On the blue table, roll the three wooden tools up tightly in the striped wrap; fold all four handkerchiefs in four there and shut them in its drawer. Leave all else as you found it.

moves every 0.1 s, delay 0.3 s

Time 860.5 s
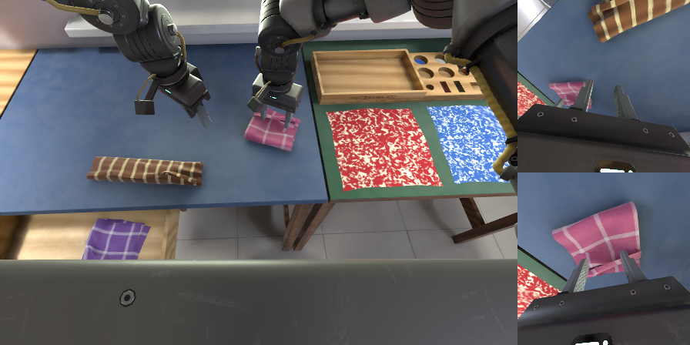C561 R515640360501600503409500541058e558535329 L470617343517598506426509566038e410514320 E500562

R502501504 L501500495502520500500e495509501
R502500505 L500501495503520500500
R503499507e503505501 L501500496503520500500
R504500508e503506501 L501501496503520500500
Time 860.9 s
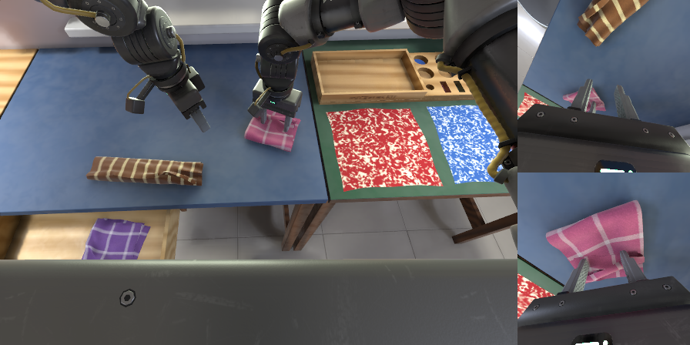C561 R515643360501600503409500541058e557538330 L471617341519598505447506585041e409515319 E500562

R504500508e503506501 L502500496502520500500
R505500509 L501501496502520500500
R504500509 L501501496503520500500
R504500509 L501501496503519501503
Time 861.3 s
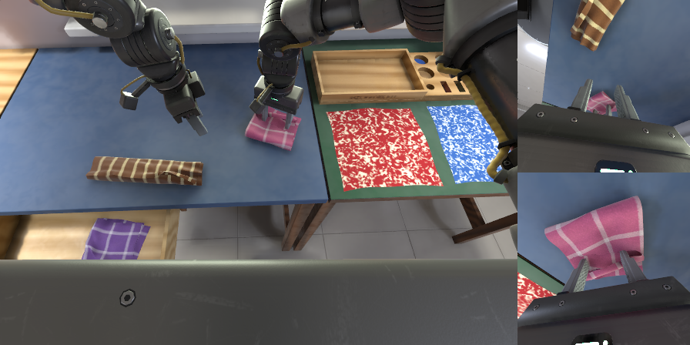C561 R516643363501600503409500541058e558540330 L471617340520598503472503596041e408516319 E500562

R503500508 L501500497502518501500
R504500509 L501500497502516500500
R504500509 L501501497502515500500
R504500509 L500501497502513500500
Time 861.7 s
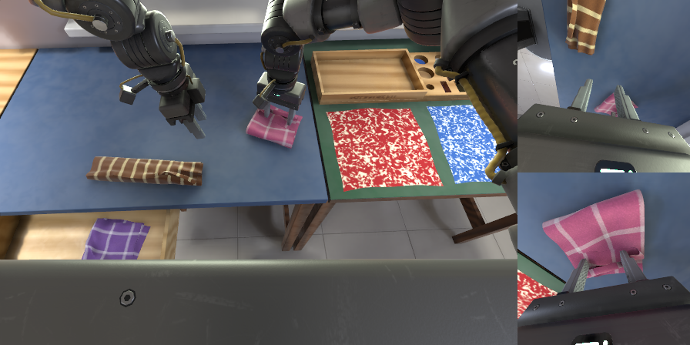C561 R518643366501600503409500541058e558541330 L471617338520598501500499600041e408515319 E500562

R504500509e499507500 L501500498501511500500
R505499510e500509500 L501500498501508500500
R505498510e500507500
R505496509e502503501 L500500499500502500500
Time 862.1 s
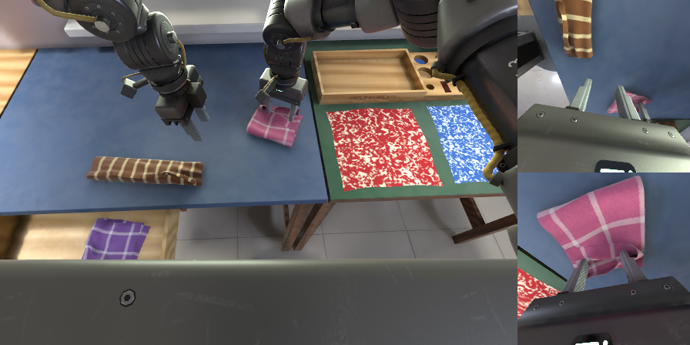C561 R519643370501600503409500541058e558542330 L472618337520598500521496598044e409515319 E500562

R506489506
R507483504
R507477503
R505476502
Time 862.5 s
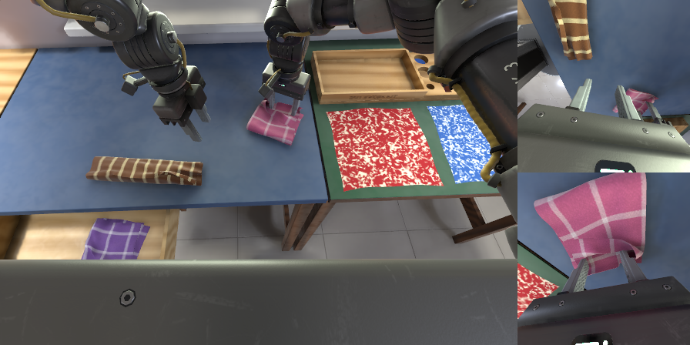C561 R521642373501600503409500541058e558544330 L472618336519598499528495596044e409515319 E500562

R503484501
L500500500
hold
hold
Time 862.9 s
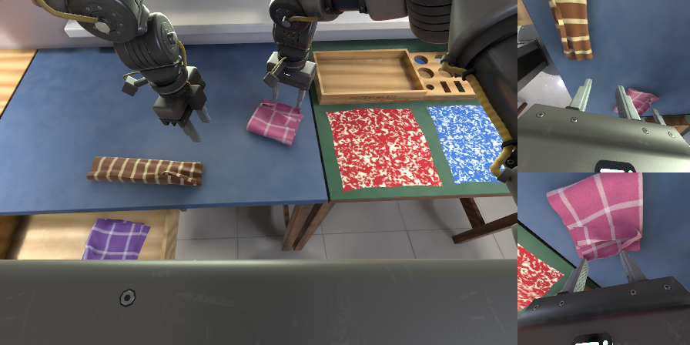C561 R524634375501600503409500541058e560539330 L472618336520598499528496596044e409515320 E500562

hold
R514491496500501501500 L509502503500501501495
R529481493500502502496 L517504507500502501490
R543473493500504504500 L526505511500502502500
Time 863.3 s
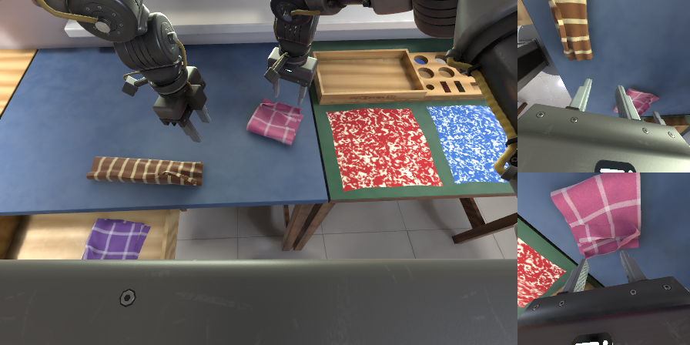C561 R524633375501600503409500541058e561538330 L472618336520598499528496596044e409515319 E500562

R547472492500504505495 L529505512501503502495
R547471490500504505500 L529506512501503502500
R545471488500504504500 L528507512501503502494
R540472486500505504500 L529507513501503502500
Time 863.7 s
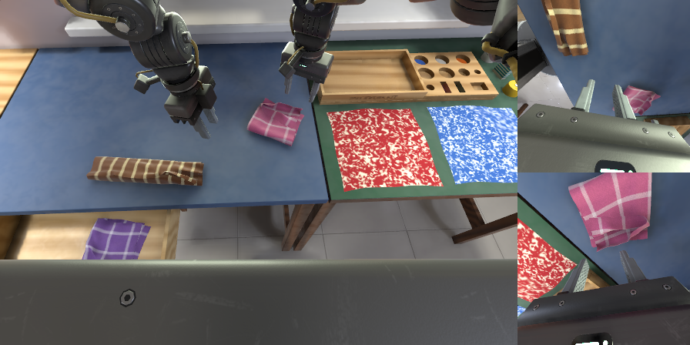C561 R533627373499600503410498544054e574533329 L477619339518598498530496595034e416516322 E500562

R535475485500505505496e546483480 L530508513500503502500
R528481481500506504500 L531509514500502501500
R521485477499507503500 L530510515501502501496
R515487471499508502500 L530511515501502502500
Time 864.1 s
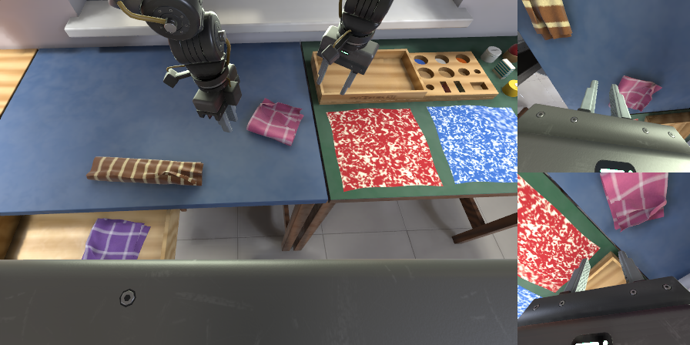C561 R551616369493600504413492549053e596525324 L489622344515599498534496594023e429519326 E500562

R513488466499509502497 L531512516501502502500
R513490460499509502500 L533512516501502502500
R512491457499509502500 L532513516501502502497
R511491455499509501500e528493477 L530514515e536523498
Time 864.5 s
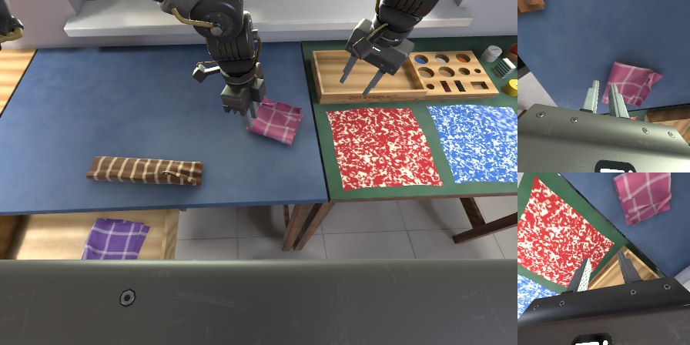C561 R560609360488599505419487557049e611520316 L501626350513599498537497593019e444523327 E500562

R509492455499510501497e525493478 L527514514501501501500e530528498
R507493457499509501500e523495479 L521514511e525526498
R507494460499508502500e521497480 L516514508501501501497e521522497
R507495465499507501500 L510513505e514520498
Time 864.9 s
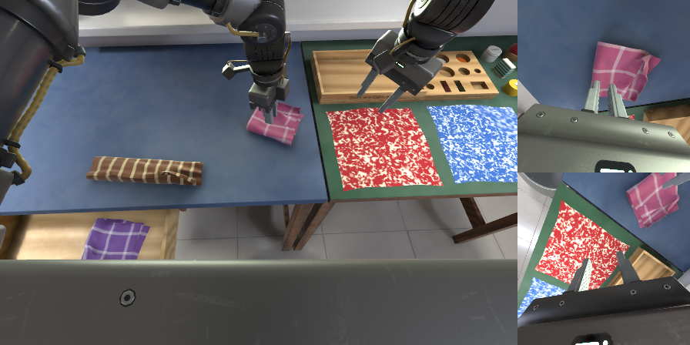C561 R565605343487599507427486567046e623519307 L513631356510599498540498592016e459531327 E500562

R506495471499506501497 L507512503
R503497479499504501500 L502512502
R501498487499503501500 L500511501
R500499494 L499509501
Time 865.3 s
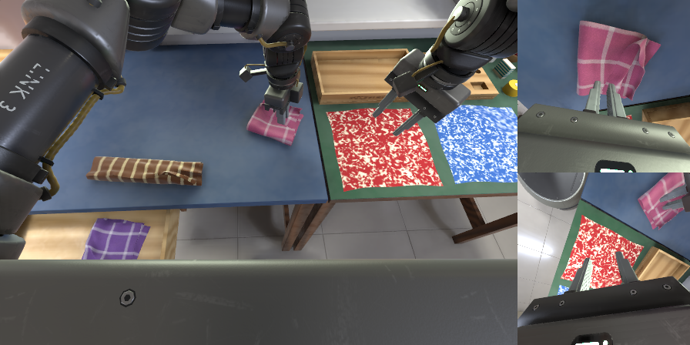C561 R568603328486599508435485575043e632517299 L520637360509600498541498591013e468541326 E500562

R500500497 L500509500
L500507500
R500500500 L500506500500500500503
L500504501
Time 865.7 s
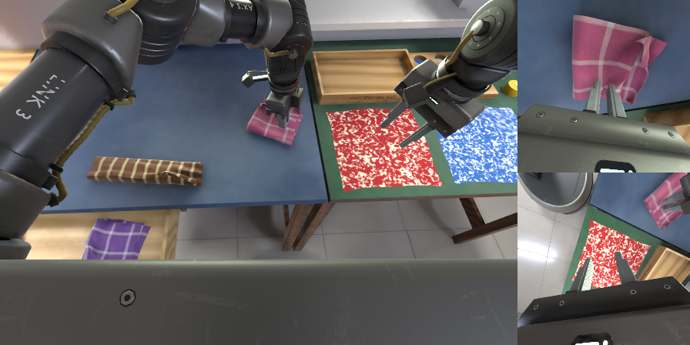C561 R569602321485599508439485578040e635517296 L521641360509600499541498591013e470545325 E500562

L500503501500500500510
L501502502
L501502503499500500507
L502502504
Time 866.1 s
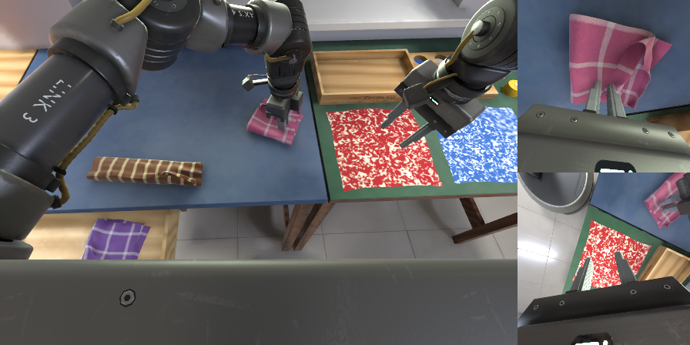C561 R569602321485599508439485578040e635517296 L521644360509600499541498591015e471547325 E500562

L501502503499500500507
L501502504
L501502503500500500507
L502502504
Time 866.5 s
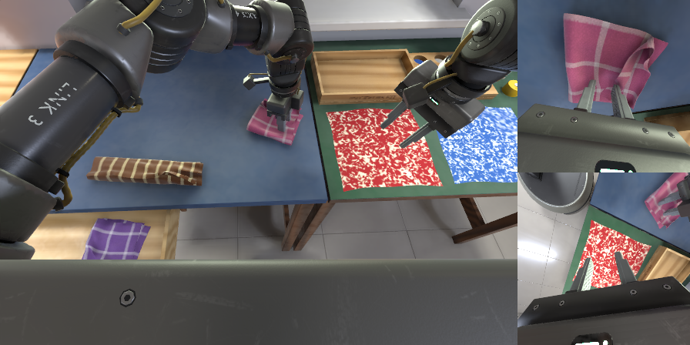C561 R569602321485599508439485578040e635517296 L522644361509600498541498591030e472548325 E500562

L502502504500500500507
L502502504
L502502503499500500507
L502502504
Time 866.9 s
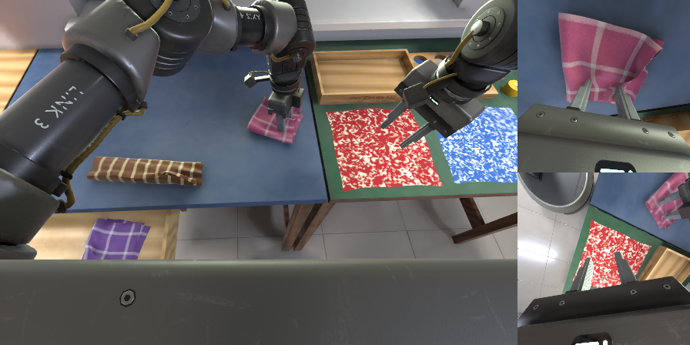C561 R569602321485599508439485578040e635517296 L522644363509600498541498591043e474548324 E500562

L502502504500500500506
L501502504
L501502504
hold
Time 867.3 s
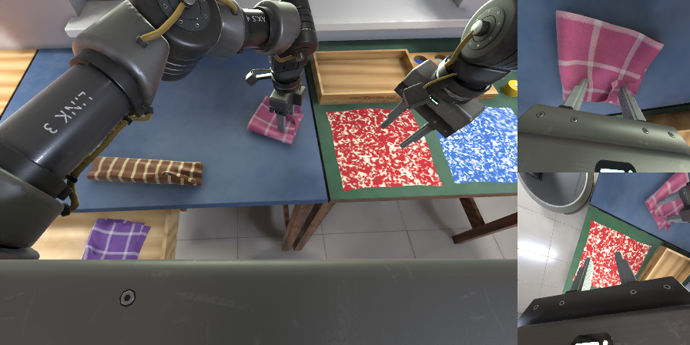C561 R569602321485599508439485578040e635517296 L523643364509600497541499591056e477550323 E500562

L501501501
L500498500
L500495500
L499492501
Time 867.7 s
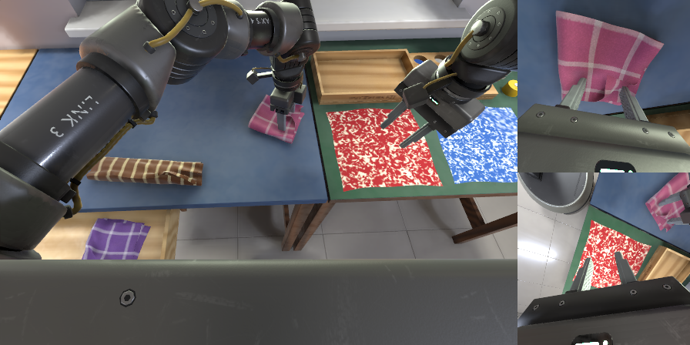C561 R569602321485599508439485578040e635517296 L524643366508600498541499591062e478550322 E500562

L499489499500500500496
L495485496500500499497
L490481492500500498494e473483509
L486480490500500497500
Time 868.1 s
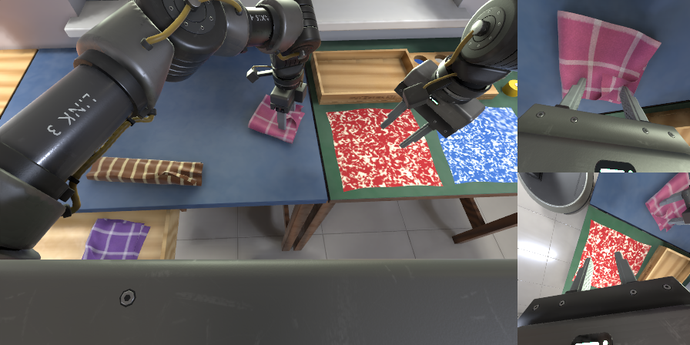C561 R569602321485599508439485578040e635517296 L524642365509600498541499591062e478549322 E500562

L487482489
L492488493
L497495496499501499500
hold
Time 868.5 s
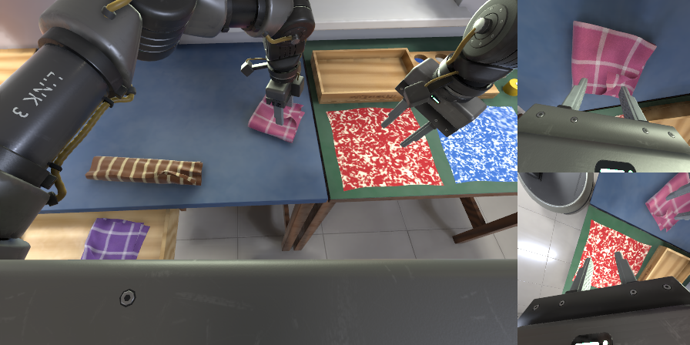C561 R569601321485599508439485578040e635516296 L520634363511599498541498591056e469542326 E500562

hold
hold
hold
hold
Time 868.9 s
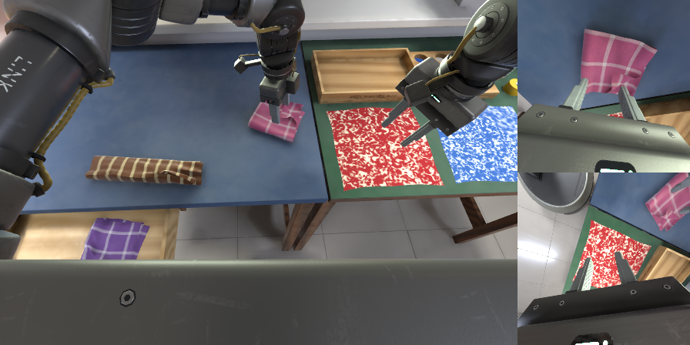C561 R569601321485599508439485578040e635516296 L518631361512599497542497591056e463538327 E500562

hold
R492505509501494499497e489497514 L486496491500500499497
R484509519501488498494 L470490482500500498500
R476512527501484497500 L457486475500500497500
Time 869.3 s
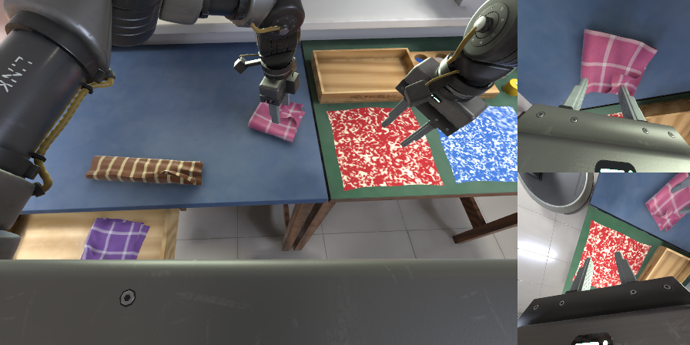C561 R569601321485599508439485578040e635516296 L518631361512599497542497591056e464539327 E500562

R473514530501483496497 L453487472499500497497
R473514532502481497500 L456486473499500497500
R475515532502480497500 L460487475
R475516532502480497500 L463491478499500499500
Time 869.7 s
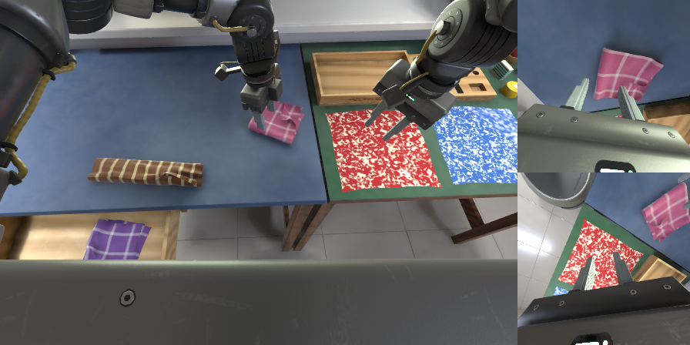C561 R563607329487599506427486567030e628518303 L507630354515599497541496591050e449536329 E500562

R473517531502480497494 L466493482499500499497
R471517529502480497500 L468496485
R472516528502480497500e459505519 L470496486499500499500
R473516525502480497500 L474496488
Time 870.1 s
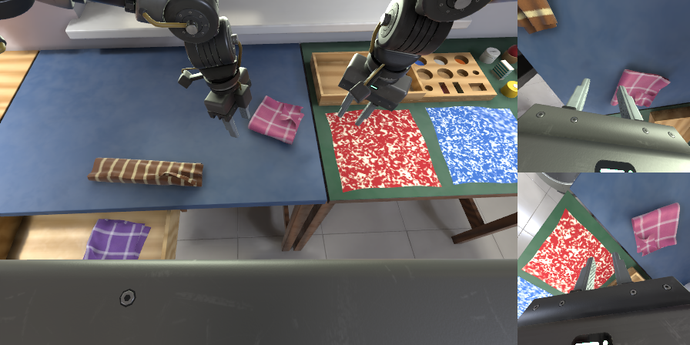C561 R552613342490599505411489545025e614521315 L491625345518598497541495591047e427531329 E500562

R473516522501480496496 L479497490499500499497
R471517519501480496500 L485498493
R471518518500480496500 L491499495
R471517518501480497500 L496500498
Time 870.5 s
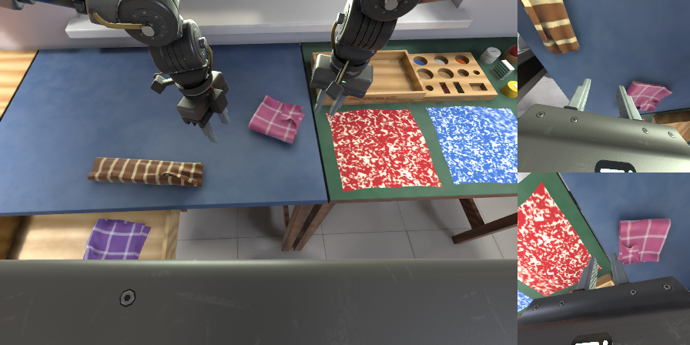C561 R542619352493600504402492518020e598524323 L480623340519598497541495591044e414530326 E500562

R471517516500480497496 L499500499
R472517515501480497500
R473518513500482497500
R477518511501485497500
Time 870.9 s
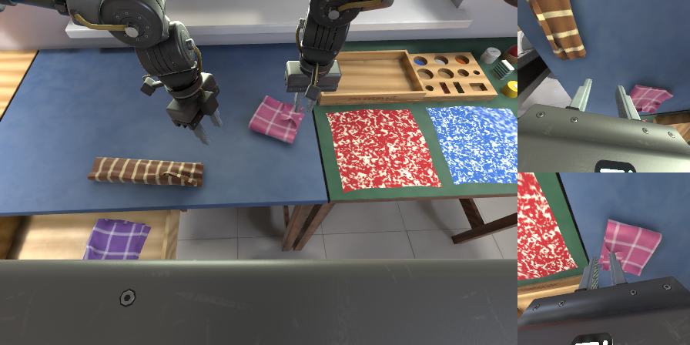C561 R530626359497600503400497491016e581528328 L477623338520598496541496591044e409529324 E500562

R482517509500488498496
R488517506501491499500
R494516504500495499500
R498515501
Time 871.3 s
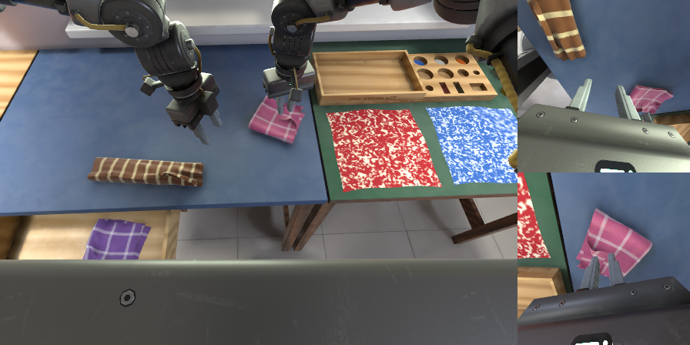C561 R520633364501600502405501468012e565533330 L477623338519598496541496591044e410529324 E500562

R499513500
R500512500501500500500
R500511500
R500508500
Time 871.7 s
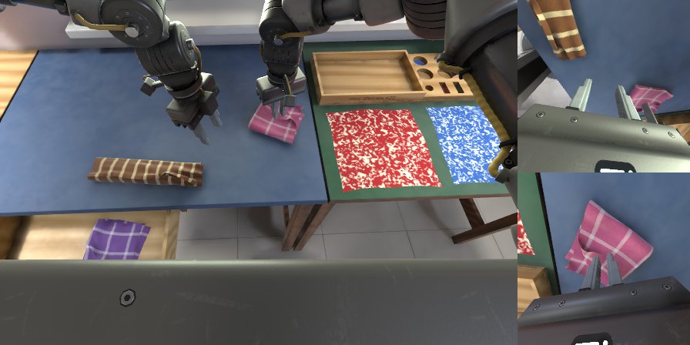C561 R517640366502600502408502462013e558539330 L477623338519598496541496591044e409529324 E500562

R500507500500500500503
R501505500
R501503500500500501510
R503501501
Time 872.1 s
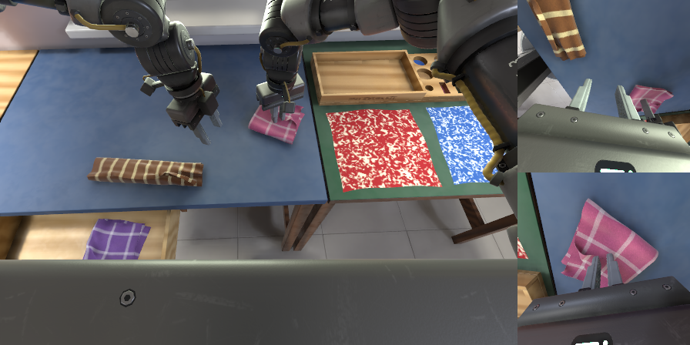C561 R517644366502600502408503462013e557542330 L477623338519598496541496591044e409529324 E500562

R504502501500500501507
R504501502
R504501501499500500507
R504501502
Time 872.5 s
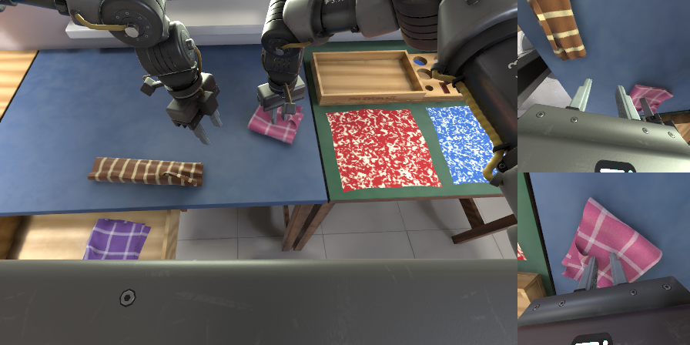C561 R518645366501600503408502462028e558543330 L477623338519598496541496591044e409529324 E500562

R504501502500500500507
R505501502
R505501502500500500508
R505502502
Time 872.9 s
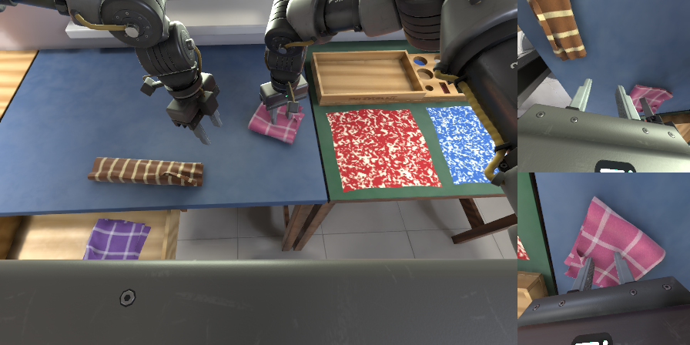C561 R520645367501600502408501462042e559543330 L477623338519598496541496591044e409530324 E500562

R504502502500500501507
R505501502
R505502502500500500508
R506502502
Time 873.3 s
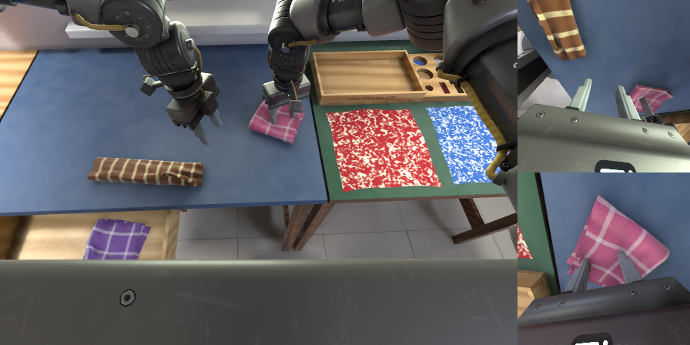C561 R521645367501600502408501461056e560543331 L477623338519598496541496591044e409530324 E500562

R505502501500500500507
R505502502
R505502502500500500507
R505502502
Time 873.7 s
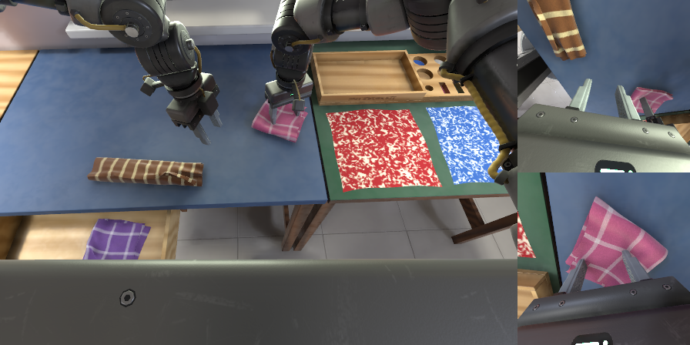C561 R523645368500600502408501461070e562543331 L477623338519598496541496591044e409530324 E500562

R505501501
hold
R502501501
R501498500
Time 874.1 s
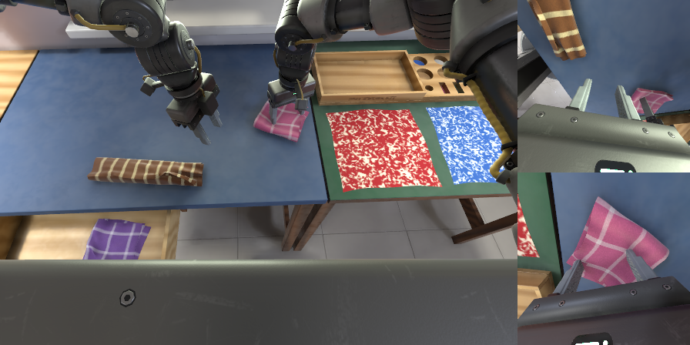C561 R524645369500600502408501462078e563543331 L477623338519598496541496591044e409529324 E500562

R501494500
R501490500
R502486500500501501497
R507480499500504502500
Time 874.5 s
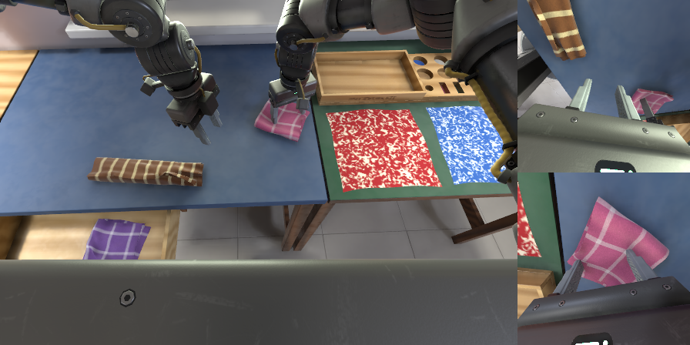C561 R525644369500600502408501462078e563542331 L477623338519598496541496591044e409529324 E500562

R514474498500507503494
R522469496501511503500
R527466496501513504500
R526469496501513505500
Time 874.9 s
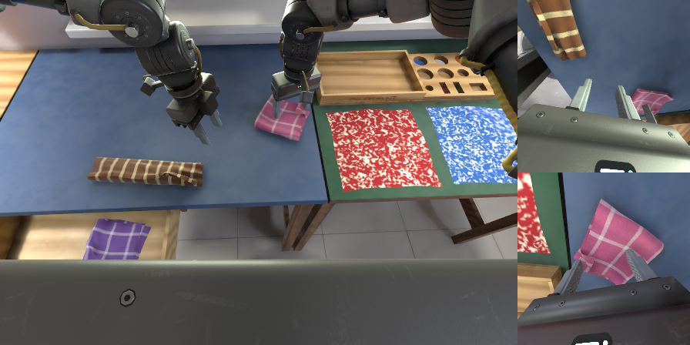C561 R527638369499600502406500465072e567538330 L477623338519598496541496591044e410529324 E500562

R522475496500511504500
R514485498500507502500
R505494499500503501497
hold
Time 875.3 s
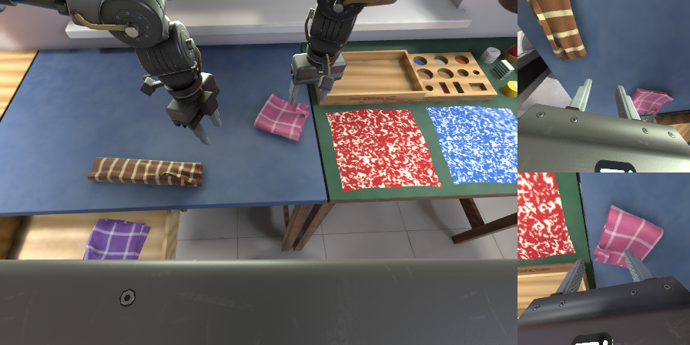C561 R536625367493600505402494481072e582530328 L477623338519598496541496591044e409529324 E500562

hold
hold
hold
hold
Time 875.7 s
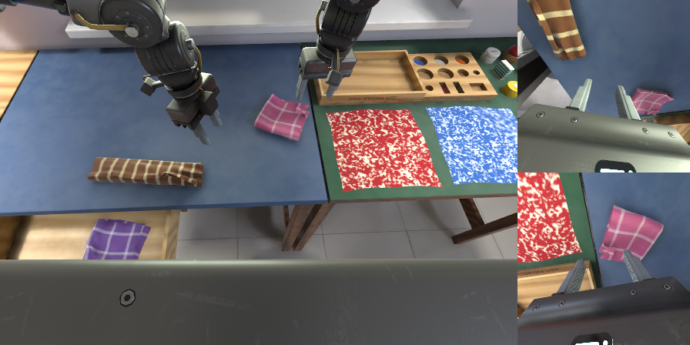C561 R539623367492600505401493485069e587528327 L477623338519598496541496591044e409529324 E500562

hold
R493505501499496499485
R487511501499492498469
R481516501499490497500
R479518501499489496472
R478520500499488496500
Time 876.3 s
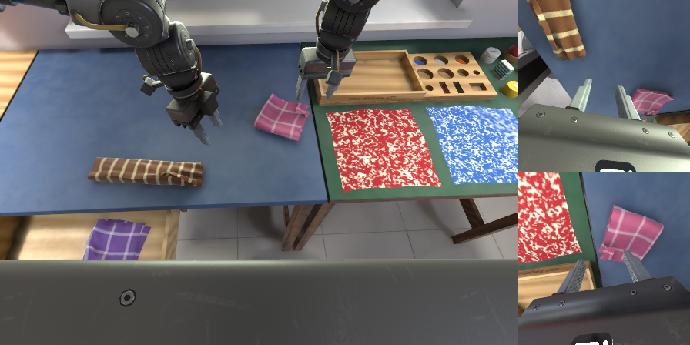C561 R538623367493600505402493483065e586528327 L477623338519598496541496591044e409529324 E500562

R480519501500488497476
R484519500500490498500
R488517501500493498500
R493516500500496499500
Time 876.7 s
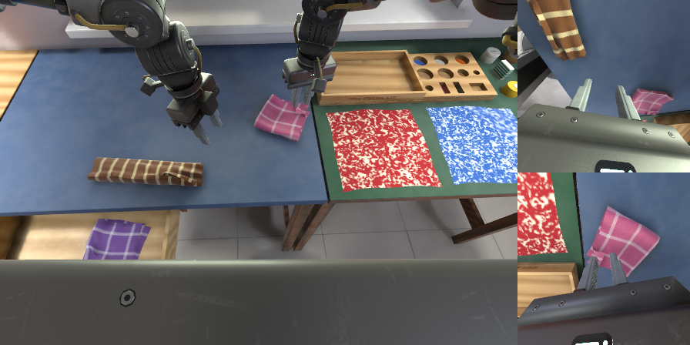C561 R530630367497600502405498469023e574532329 L477623338519598496541496591044e409529324 E500562

R496514500500498500500
R499512500
R500511500
R500510500
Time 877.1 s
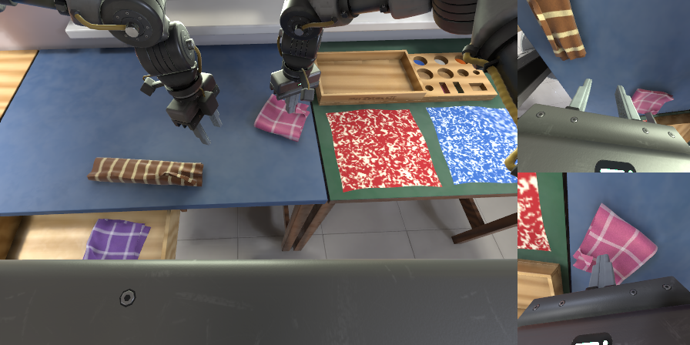C561 R525637368499600501409500459000e566537330 L477623338519598496541496591044e409529324 E500562

R500508500
R501505500
R504503501
R507501503
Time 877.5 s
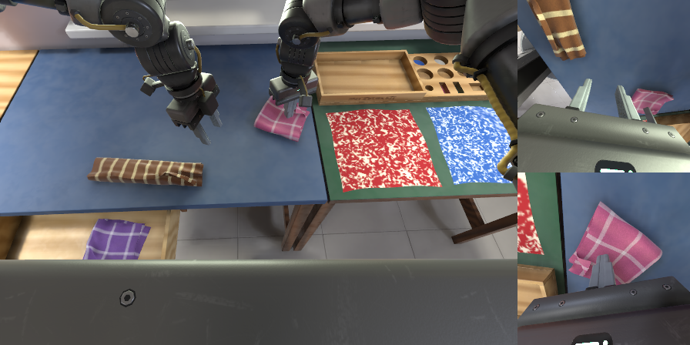C561 R525642368499600501409500458000e565541331 L477623338519598496541496591044e409529324 E500562

R509501504
R511500505
R512500506
R514499507e509504500
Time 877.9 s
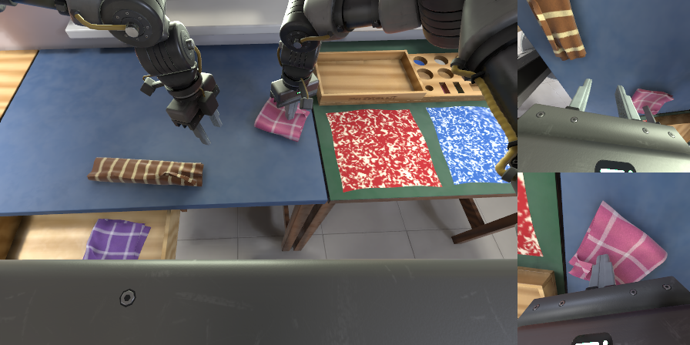C561 R526644368499600501409500458000e566542331 L477623338519598496541496591044e409529324 E500562

R514499507e509504500
R515500506e510503500
R516500507
R516500507
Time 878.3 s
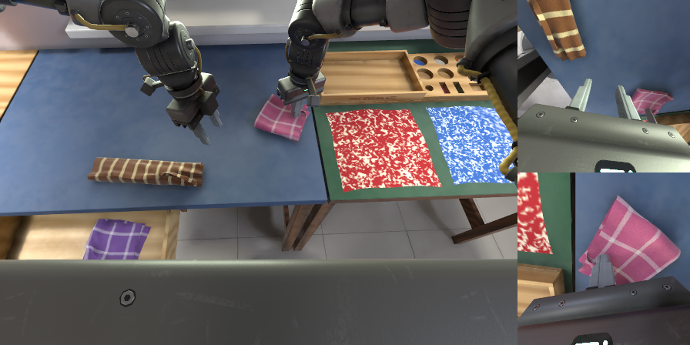C561 R531644371499600502409500458000e569542331 L477623338519598496541496591044e409529324 E500562

R515500507
R513498506
R511495505
R508490504
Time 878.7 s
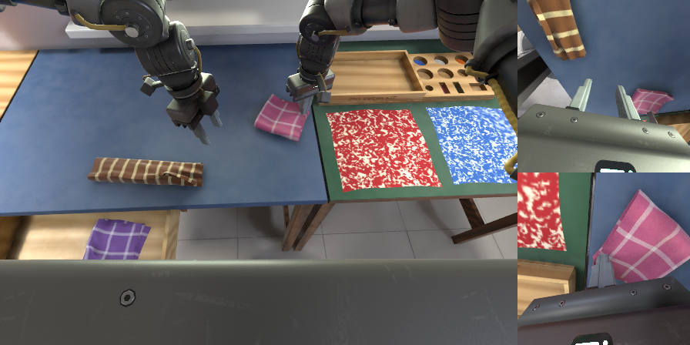C561 R537644373499600501409500458000e573543331 L477623338519598496541496591044e409530324 E500562

R507486503
R507481501500501500500
R508478498500503500500
R511475494500506501500
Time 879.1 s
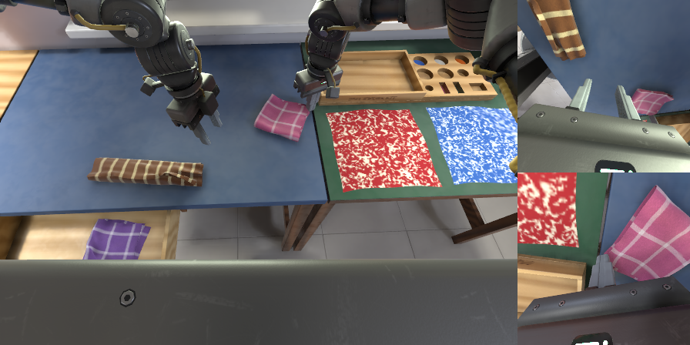C561 R541642375499600501409500458000e575542330 L477623338519598496541496591044e409529324 E500562

R515474490500510502510
R519472486500514503506
R521471482500518504512
R521472481500519504500
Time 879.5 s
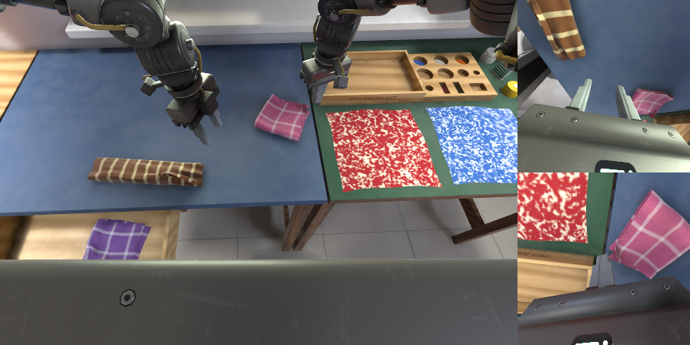C561 R544634375499600502408499462000e580536329 L477623338519598496541496591044e409529324 E500562

R520473481500519504516
R516478483500516504500
R514482486500514503500
R508490492499508502500
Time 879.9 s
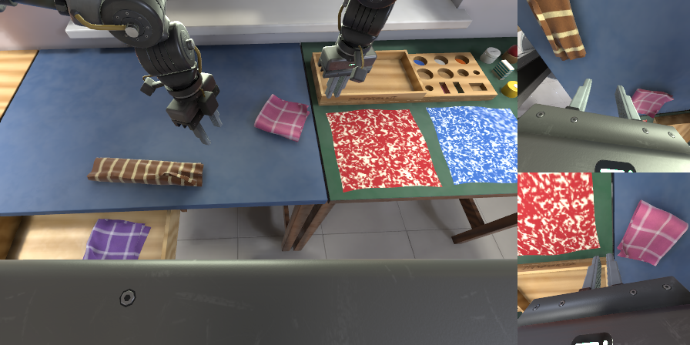C561 R552622369494600503401495484015e595529325 L477623338519598496541496591044e409530324 E500562

R503496497
hold
hold
hold
